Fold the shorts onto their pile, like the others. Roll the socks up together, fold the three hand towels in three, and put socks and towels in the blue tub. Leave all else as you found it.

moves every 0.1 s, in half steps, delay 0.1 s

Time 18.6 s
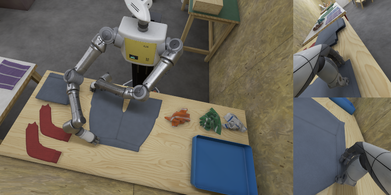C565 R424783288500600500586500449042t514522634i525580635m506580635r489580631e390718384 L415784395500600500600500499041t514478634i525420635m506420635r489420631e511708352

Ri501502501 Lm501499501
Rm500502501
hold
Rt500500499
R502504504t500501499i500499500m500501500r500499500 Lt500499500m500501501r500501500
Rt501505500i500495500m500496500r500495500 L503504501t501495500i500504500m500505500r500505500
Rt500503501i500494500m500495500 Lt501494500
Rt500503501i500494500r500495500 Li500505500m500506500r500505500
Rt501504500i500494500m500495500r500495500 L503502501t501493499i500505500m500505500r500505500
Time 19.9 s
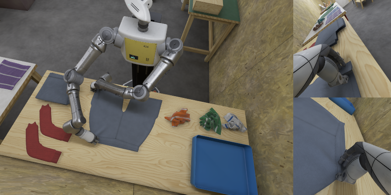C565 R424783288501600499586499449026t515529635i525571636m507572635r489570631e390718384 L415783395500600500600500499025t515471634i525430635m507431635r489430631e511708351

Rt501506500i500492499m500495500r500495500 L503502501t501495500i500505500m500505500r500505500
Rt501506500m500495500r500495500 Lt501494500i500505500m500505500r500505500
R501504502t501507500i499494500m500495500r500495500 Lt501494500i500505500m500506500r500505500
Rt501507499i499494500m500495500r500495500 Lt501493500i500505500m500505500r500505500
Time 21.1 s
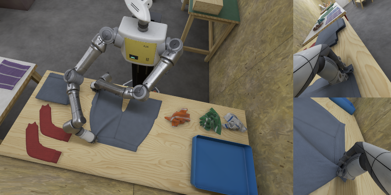C565 R424783288500600500586500450004t516538635i525559636m507558636r489552632e390718383 L415783395500600500600500499006t515468635i525446636m506445636r489448632e511708351

Rt507548473i494473486m499485492 Lt507450474i494524487m499513492
Rt507547473 L501504502t507452474i495523487
Rt507547473i493475487 Lt507453474
Rt507547473 Lt507453474m499514492
Rt507547474 Lt507453474i493525486
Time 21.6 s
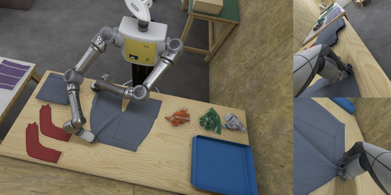C565 R424783288500600500586500449001t517540635i526557636m508558636r489554633e390718383 L415783395500600500600500499000t516462634i525447635m506446635r489449632e511708351

Rt507547473 Lt507453474i493526486
Rt507547473 Lt507453474
Rt507547473 Lt507453474m496514493
Rt507547473 Lt507452474
Rt507547473 Lt507452474m496515493
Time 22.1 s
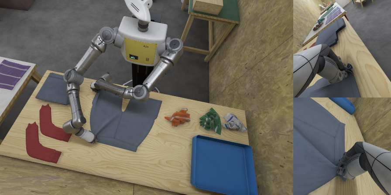C565 R424783288500600500586500449001t517541635i526558636m508558636r489554633e390718383 L415783395500600500600500499000t516462635i525447635m509446635r489449632e511708351

Rt507547473 Lt507452474m496515492
Rt507547473 Lt507452474
Rt507547473 Lt507452474
Rt507547473 Lt507452474
Rt507547473 Lt507452474
Rt507547473 Lt507452474
R502504504t507547473 Lt507452474
Rt507547473 L501502502t507452474
Rt507547473 Lt507452474
Rt507547473 Lt507452473
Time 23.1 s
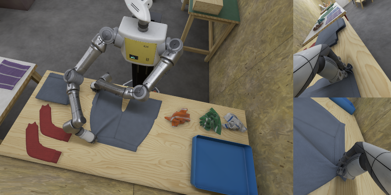C565 R424783288500600499586500449001t517541635i526558636m508558636r489554633e390718384 L415783395500600500600500499000t516462635i525447635m507446636r489449632e511708351

Rt507547473 Lt507452473
Rt507547473 Lt507452473
Rt507547473 Lt507452473
Rt507547473 Lt507452473
R502502504t507547473 L504500503t507452473
R505496502t507547473 L510488502t507452473
R509488500t507547473 L517472499t507452473
R515476499t507547473m497483491 L528456498t507452473
R520468500t507547473 L536446496t507452473
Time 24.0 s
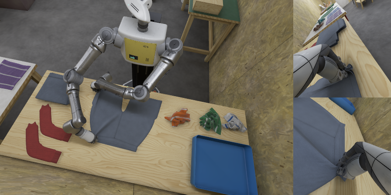C565 R424782288500600500586500449001t517541635i526557636m508559636r489554633e390718384 L416781395500600500600500499000t516462635i525447635m507446636r489449632e512706350

R524466500t507547473 L540444496t507452473
R525468497502500499500t507547473i493474486 L544446495t507452473
R525470497t507547473 L546448494t507452473
R527472496t507547473 L548450493502500499500t507452473e537476471
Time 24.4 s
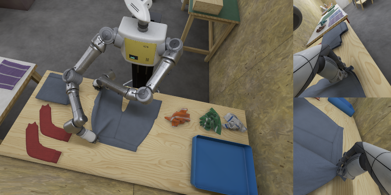C565 R429776287500600500586500449001t517541635i526558636m506559636r489554633e389716383 L424770393499600500600501499000t516462635i525447635m507446636r489449632e518699343

R530472497499500503500t507547473 L552454493503500501500t507452473e545484472
R531472496500500504500t507547473 L554456492502500504500t507452473
R534474497t507547473 L556458491501500506500t507452473
R536476496501500502500t507547473 L556460491501500506500t507452473
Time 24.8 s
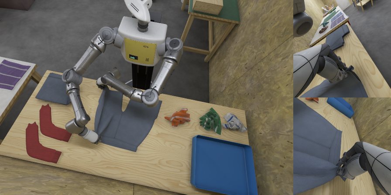C565 R434770286499600500586501449001t517541635i526557636m506559636r489554633e390714381 L434760391497600501600503500000t516462635i525447635m507446636r489449632e528694337

R535476495502500504500t507547473 L557462493502500504500t507452473
R535478495t507547473 L558464492502500504500t507452473
R536478496499500503500t507547473 L560466492502500504500t507452473
R538480496499500503500t507547473 L562470491500500504500t507452473
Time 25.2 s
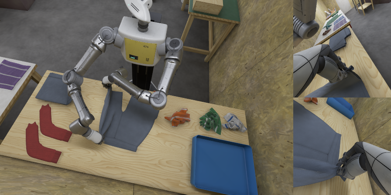C565 R441766285497600501586504449001t517541635i526557636m506559636r489554633e392712377 L446751389493600501600507500000t516462635i525447635m507446636r489449632e539690331

R539482495502500504500t507547473 L564472490501500506500t507452473
R540484496502500504500t507547473 L564476490503500505500t507452473e577494486
R539484495500500504500t507547473 L566478491503502505500t507452473
R539486495t507547473 L566480491501500506500t507452473
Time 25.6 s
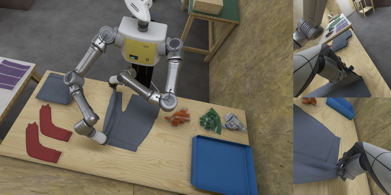C565 R449763283495600502586506449001t517541635i526557636m506559636r489554633e396711374 L459746387488599502599512500000t516462635i525447635m507446636r489449632e554688328

R541488494499500503500t507547473 L566482491501500506500t507452473
R539488495500500504500t507547473 L566484491503500505500t507452473
R539488495t507547473 L568486490503500505500t507452473
R538492496502500504500t507547473 L564490490501500506500t507452473
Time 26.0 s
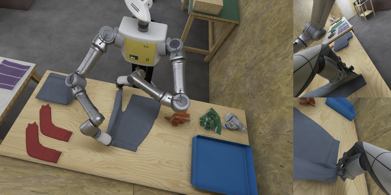C565 R457760282492600502586508449001t517541635i526557636m506558636r489554633e400710370 L473742385483599503599517500000t516462635i525447636m507446636r489449632e572686327

R531494496t507547473 L550494494500500504500t507452473
R523494498t507547473 L536496496502500504500t507452473
Rt507547473 Lt507452473
Rt507547473 Lt507452473
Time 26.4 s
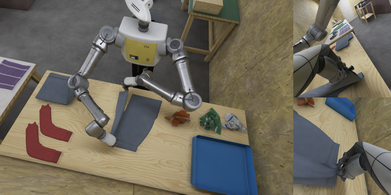C565 R463759281490599503586510449001t517541635i526557636m506558636r489554633e404710367 L484740383479598504598521500000t516462635i525447636m507446636r489449632e587684329

R499500503t507547473 L499500503t507452473
Rt507547473 Lt507452473
Rt507547473 Lt507452473
Rt507547473 Lt507452473
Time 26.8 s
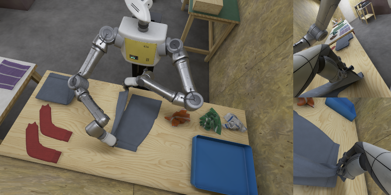C565 R463759281490600502586510449001t517541635i526557636m506558636r489554633e405710367 L484740382479598504598521500000t516462635i525447636m507446636r489449632e588684329

R501496502501500502500t507547473 L500500504t507452473
Rt507547473 Lt507452473
R501498502t507547473 Lt507452473
Rt507547473 Lt507452473
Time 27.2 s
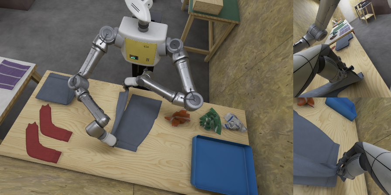C565 R464759281490599503586510450001t517541635i526557636m506558636r489554633e405709367 L484740382479598504598521500000t516462635i525447636m507446636r489449632e588684329

Rt507547473 Lt507452473
Rt507547473 Lt507452473
Rt507547473 Lt507452473
Rt507547473 Lt507452473
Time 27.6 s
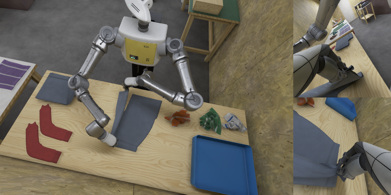C565 R464759281490599503586510450001t517541635i526557636m506558636r489554633e405710367 L484740383479598504598521500000t516462635i525447636m507446636r489449632e588684329

Rt507547473 Lt507452473
Rt507547473 Lt507452473
Rt507547473 Lt507452473
Rt507547473 Lt507452473
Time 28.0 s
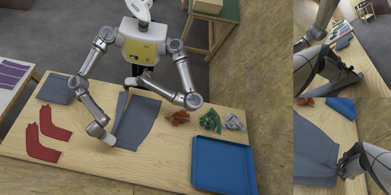C565 R464759281490599503586510450001t517541635i526557636m506558636r489554633e405710367 L484740383479598504598521500000t516462635i525447636m507446636r489449632e588684329

Rt507547473 Lt507452473
Rt507547473 Lt507452473
Rt507547473 Lt507452473
R507498501t507547473 L512500501t507452473
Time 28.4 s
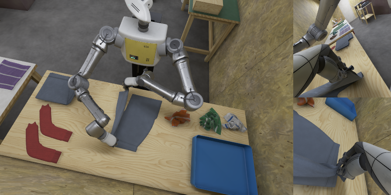C565 R464759281490599503586510450001t517541635i526557636m506558636r489554633e405710367 L484740383479598504598521500000t516462635i525447636m507446636r489449632e588684329

R513498500499500503500t507547473 L528502498499500503500t507452473
R523500498t507547473 L546506494500500504500t507452473
R531502496500500504500t507547473 L560512492501500506500t507452473
R533504495500500504500t507547473 L566514489501500506500t507452473
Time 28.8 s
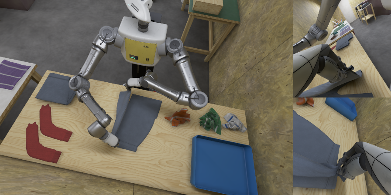C565 R467760280488599503586511449001t517541635i526557636m506558636r489554633e407710366 L490742381477597504597523500000t516462635i525447636m507446636r489449632e596684331

R534506497500500504500t507547473 L564518490501500506500t507452473
R531506496498500505500t507547473e529494482 L562520491503502505500t507452473
R531508496500500504500t507547473 L560520492503502505500t507452473
R531508496500500504500t507547473 L560522492501500506500t507452473
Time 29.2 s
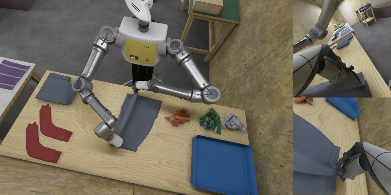C565 R474761279485599502585514449001t517541635i526557636m506558636r489554633e412709363 L504746379472596505596528500000t516462635i525447636m507446636r489449632e615681340

R531510496500500504500t507547473 L560526492501500506500t507452473
R531512494500500504500t507547473 L558528492503500505500t507452473
R529514495500500504500t507547473 L554530492503500505500t507452473
R527516496500500504500t507547473 L552536493502500504500t507452473
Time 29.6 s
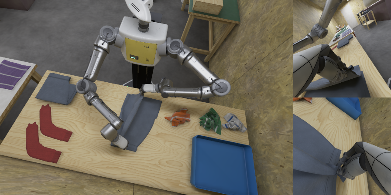C565 R481764277482598503585518450001t517541635i526557636m506558636r489554633e419709360 L517751376467594506595533500000t516462635i525446636m507446636r489449632e630675350

R529514495500500504500t507547473 L552538493502500504500t507452473
R527516496t507547473 L550538494500500504500t507452473
R529518495500500504500t507547473 L548540495501500506500t507452473i492527485
R527520496500500504500t507547473 L549542497503500505500t507452473
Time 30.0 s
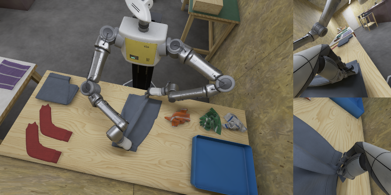C565 R487768276479598504584520449001t517541635i526557636m506558636r489554633e426710358 L528759374463593506593537500000t516462635i525446636m507446636r489448632e636670356

R527520496500498504500t507547473 L548542495503500505500t507452473
R525522497500500504500t507547473 L547542496502500504500t507452473
R524522495501500506500t507547473 L547544496502500504500t507452473
R524524495499500507500t507547473 L544544495501500506500t507452473
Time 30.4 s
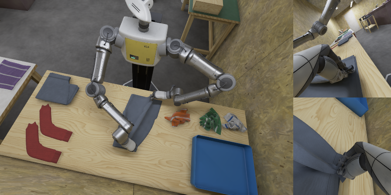C565 R493773275475597505583524450001t517541635i526557636m506558636r489554633e434711356 L538769373459591508591541501000t516462635i525446636m507446636r489448632e639671359

R524524495499500507500t507547473 L542546496501500506500t507452473
R518522496501500506500t507547473 L534540497502500504500t507452473
R510516498500500504500t507547473 L524530500502500504500t507452473
R503508501t507547473 L511516504t507452473
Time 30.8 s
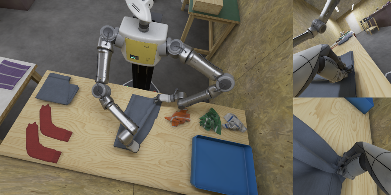C565 R498779273470595505582528450001t517541635i526558636m506558636r489554633e445711355 L547778371454589509589546501000t516462635i525446636m507445636r489448632e641676361

Rt507547473 L502504504t507452473
Rt507547473 Lt507452473
Rt507547473 Lt507452473
Rt507547473 Lt507452473
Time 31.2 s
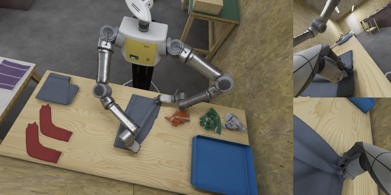C565 R498780273470595505582528450001t517541635i526558636m506558636r489554633e445711355 L548779371454588508589546501000t516462635i525446636m507445636r489448632e641676361

R499498503t507547473 Lt507452473
Rt507547473 Lt507452473
Rt507547473 Lt507452473
Rt507547473 Lt507452473
Rt507547473 Lt507452473
Rt506543476i494477488m500486492r500499499 L497498504499500498500t506456477i493524487m498513492r500499499
R495498503501500497500t502523489i497492495m500498496r500509500 L497500504498500496500t502476490i497507496m499500497r500491500
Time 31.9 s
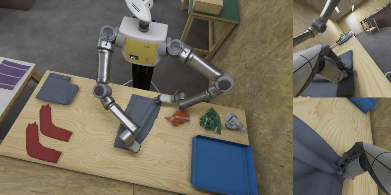C565 R498780273470595505582528450001t517541635i526558636m506558636r489554633e445711355 L548779371454588508589546501000t517461635i525446636m507445636r489448632e641676361

R494498501499498494500t498494499i499513500m500514499r500518501 L495500504498500490500t498504499i500485501m500486500r500480500
R495500503498498490500t497481500i500518500m499514499r500519500 L495500503498500486500t497517500i500479501m500482500r500477501
R495500504499500487500t496477501i499520500m499519500r500512498 L494500501498500481500t497521500i500476499m500482499r500483499
R494500505498500486500t497482500i500512499m499511500r500509498 L493500499498498481500i500485498m500486499r500490499
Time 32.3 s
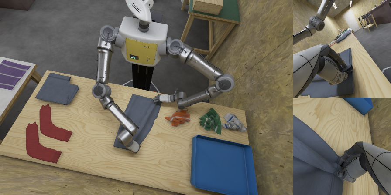C565 R498780273475597504583524450024t515532634i525572636m507571635r489572633e444712356 L548780371461592507592539500022t515469634i525430637m506431636r489426633e640675361

R495500504498500486500t499494500i500504500m499505500r500506499 L496500500496498482500t499505500i500495499m500493500r500496499
R496502506499500487500t500501500 L498500501496500482500
R501500506499500487500t500502500 L501500502496500482500t500498500
R503500505497500484500 L503502501496500482500
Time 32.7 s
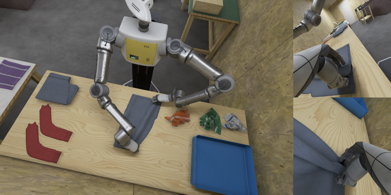C565 R498781274484599503585515450041t514522634i525579636m506579635r489579631e439715357 L548781371474596505596526500041t514478634i525421635m506421635r489420631e638672358

R507502506496500482500 L508502498496500482500t500499500
R515502504496500482500 L516502497498500481500
R525500501498500481500 L525502497498500481500m500501500
R529500500498500481500 L529500495496500482500
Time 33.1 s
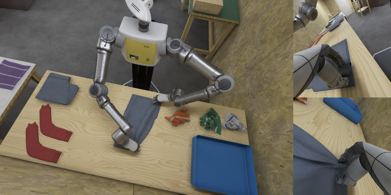C565 R501781274497600501586503450040t514523634i525579636m506579635r489579631e437719360 L551781370487599502599513500040t514477634i525421635m506421635r489420631e636669356

R531500501497500484500 L531500496497500484500
R529500502497500488500 L531500496498500486500
R531500501498500490500 L531500496499500487500
R533498500498500490500 L533500495498500490500
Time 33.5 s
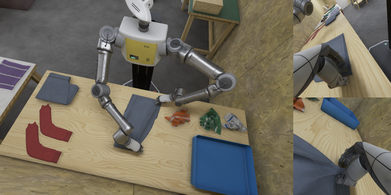C565 R508782273507600499586493450041t514522634i525579636m506579635r489579631e440721360 L559782368497600500600503500040t514477634i525421635m506421635r489420631e634663355

R532498498498500492500t500501500 L533500495498500492500
R535498499498500492500t500502500 L533500495498500492500
R535498499497500493500 L531500496499502494500
R533500500497500495500 L531498496499502494500
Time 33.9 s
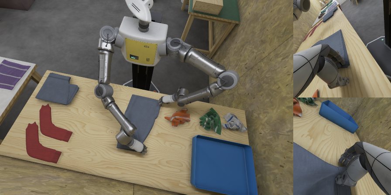C565 R516782272513599498586488450041t514521634i525579636m506579635r489579631e445721360 L567782367503600499600497500039t514477634i525421635m506422635r489420631e633658355

R529500500497500495500t500503500 L529498495499500494500
R524500500 L523500498499500494500
R516500501498500496500 L515500499
hold
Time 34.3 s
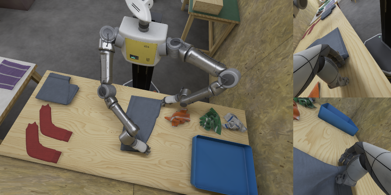C565 R522782271516599497585485450040t514522634i525579636m506579635r489579631e450721360 L573782366507600499600493499039t514477634i525421635m506422635r489420631e633654355

hold
Rt500502500
hold
Rt500502500
hold
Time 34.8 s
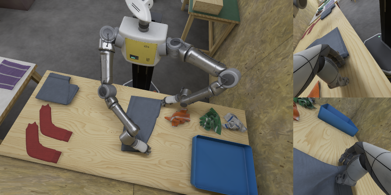C565 R523782271517599497585484450040t514523634i525579636m506579635r489579631e451721360 L573782366507600499600493499039t514477634i525421635m506422635r489420631e632654355

L496498502
hold
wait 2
R499492503501500502500t500501500r500501500 L501496502498494505500t500501500i500499500m500499500
R497480504501500506500t500497500i500504500m501504500r500504500 L504490500495488509500t499504500i500496500m500495500r500496500
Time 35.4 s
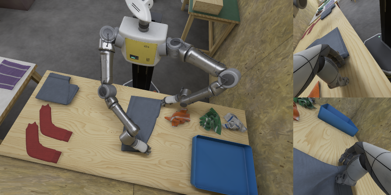C565 R522782271517599497585484450040t514523634i525579636m506579635r489579631e451721360 L573782366507600499600493499039t514477634i525421635m506422635r489420631e632654355

R494464507503502512500t499495500m501505500r500505500 L509478496493482514500t499505500i500495500r500495500
R487448510502502514500i500504500 L507466492493478519500m500496500r500496500
R478438510503500516500m500502500e477466484 L503456488492476521500
R472434511502500514500e470462483 L499448485492474521500
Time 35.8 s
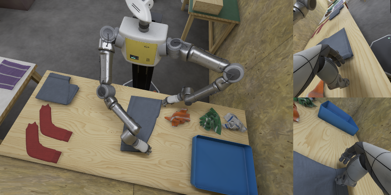C565 R521774272508600499586493449048t513519634i525583636m507583635r489584631e447716357 L574777364496600495599505513049t513482634i525416635m506417635r489416631e646653372

R460434514502506510500 L495444476495476518500
R449436518503510505500 L491444467499478512500
R433446518502512504500 L482446458500482504500
R423454521501514502500 L477450451501486502500
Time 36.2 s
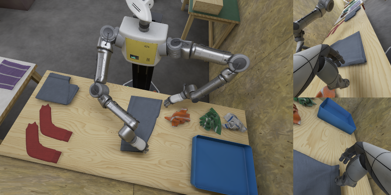C565 R513762275501600500584499446049t513518634i525584636m507584635r489584631e437713357 L573767359486599491595516528049t513482634i525416635m506416635r489416631e650650381

R420460522502512499500 L474454450501490502500
R420464522502510499500 L476456449501490502500
R417464521500508500500 L476458449500492500500
R418466523500508500500 L476458449500492500500
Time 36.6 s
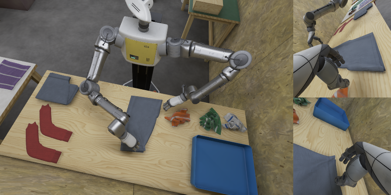C565 R497753278500600500579500439049t513518634i525584636m507584635r489584631e421713361 L568757348486598490591517537049t513482634i525416635m506416635r489416631e646642378

R418468523502508499500 L474460450500492500500
R417468521503508501500 L474460450500492500500
R415468522502508499500 L474458450500492500500
R416468524502506499500 L475458448500492500500
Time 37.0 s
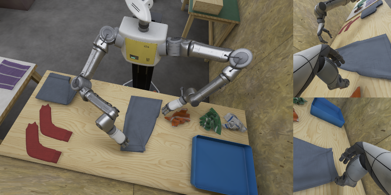C565 R480746283500600500575500434049t513518634i525584636m507584635r489584631e407712367 L563749336486599490589517542049t513482634i525416635m506416635r489416631e639635372

R418468523500506500500 L474460450501492502500
R420470522501508502500 L475460452501494502500
R433476518 L479466461500496500500
R453480513502504499500 L485476472497496499500
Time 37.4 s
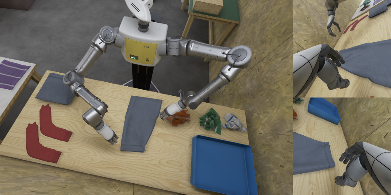C565 R462740287500600500571500430049t513518634i525584636m507584635r489584631e394709374 L558740325486599491587517547049t513482634i525416635m506416635r489416631e631626368

R475490507 L493486486
hold
L501498502500500500500
hold
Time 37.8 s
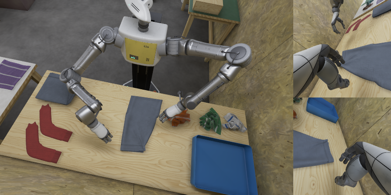C565 R456738288501600500570500429049t513518634i525584636m507584635r489584631e390707377 L556737321486599490586517549049t513482634i525416635m506416635r489416631e628624366

R499498503
hold
hold
R497498504
hold
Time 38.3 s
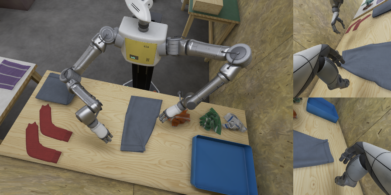C565 R456738289501600501570500429049t513518634i525584636m507584635r489584631e390707377 L556737321486599490586517549049t513482634i525416635m506416635r489416631e628624366

hold
hold
L499498498
L496502482497496499500
L489506454493492494500
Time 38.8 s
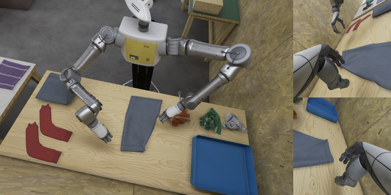C565 R456738289501600501570500429049t513518634i525584636m507584635r489584631e390707377 L556737319487599489585517549049t513482634i525416635m506416635r489416631e628624365

L481512423489488492500
L467516396486484489500
R496500502 L453524381486480489500e446550424
L436532378489476490500e442570419
